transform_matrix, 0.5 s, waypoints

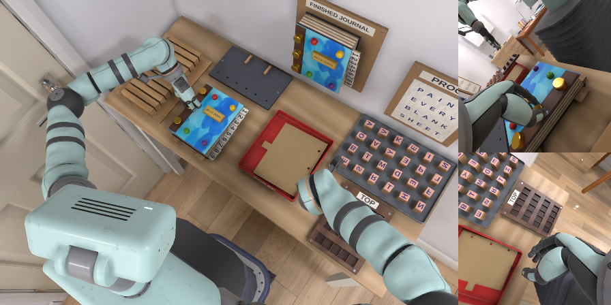R 394 -160 162, 29 64 -71, -28 -65 -71, 20, tips 13 23 104, 20 56 105, 5 56 105. L 485 280 59, 0 0 -100, 25 97 0, 8, tips 23 -30 103, 15 -53 105, 0 -48 103. Base. Camera 163 -223 1029, 24 29 -92, 54 -83 -12
right matrix: 0.914 -0.284 0.288 0.394 -0.405 -0.649 0.644 -0.160 0.004 -0.705 -0.709 0.162; gripper: 0.020; thumb: 0.013 0.023 0.104; index: 0.020 0.056 0.105; middle: 0.005 0.056 0.105
left matrix: -0.969 0.246 -0.004 0.485 0.246 0.969 -0.004 0.280 0.003 -0.005 -1.000 0.059; gripper: 0.008; thumb: 0.023 -0.030 0.103; index: 0.015 -0.053 0.105; middle: 0.000 -0.048 0.103
base: 0.000 0.000 0.000

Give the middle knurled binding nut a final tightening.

right matrix: 0.915 -0.283 0.288 0.394 -0.404 -0.649 0.645 -0.160 0.004 -0.706 -0.708 0.162
left matrix: -0.848 0.529 -0.007 0.486 0.529 0.848 0.005 0.279 0.009 0.001 -1.000 0.059; gripper: 0.000; thumb: 0.018 -0.056 0.089; index: 0.017 -0.036 0.099; middle: 0.005 -0.040 0.099
